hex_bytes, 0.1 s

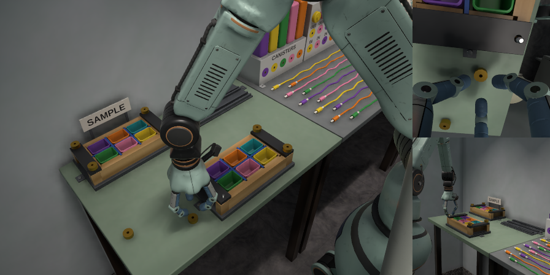R -66 649 484, 1 100 1, 28 0 -96, 33, tips 0 -25 147, 21 13 146, -21 12 147. Base. Camera 1496, -3 67 74, 100 5 0

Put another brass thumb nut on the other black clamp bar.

7FB7FE812800800800C2E800800800800800800800800800800800800
